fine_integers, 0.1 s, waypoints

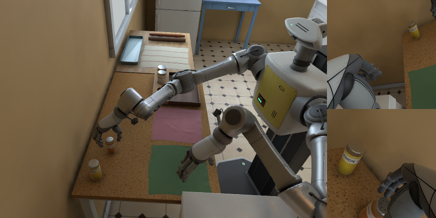R 860 -34 74, 0 0 -100, 100 9 0, 60, tips 12 11 134, 25 88 136, 6 88 136, -11 88 132. L 570 251 192, 0 0 -100, -98 -21 0, 104, tips 9 10 133, 25 -112 135, 6 -113 135, -11 -113 131. Base. Camera 827 694 871, -21 -73 -65, -97 23 5
85987,-3406,7426,21224,23133,-73,6042,1213,1138,13427,2502,8827,13566,631,8773,13566,-1140,8847,13175,57041,25072,19198,24437,-19672,-6,10370,876,995,13308,2488,-11243,13485,649,-11259,13530,-1132,-11325,13128,0,0,0

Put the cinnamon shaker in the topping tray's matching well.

85903,-3314,6092,21275,23045,-94,4322,1413,2038,13427,2502,7783,13566,631,7670,13566,-1140,7744,13175,57026,25066,19208,24536,-19680,-36,10370,876,995,13308,2488,-11243,13485,649,-11259,13530,-1132,-11325,13128,0,-1,0
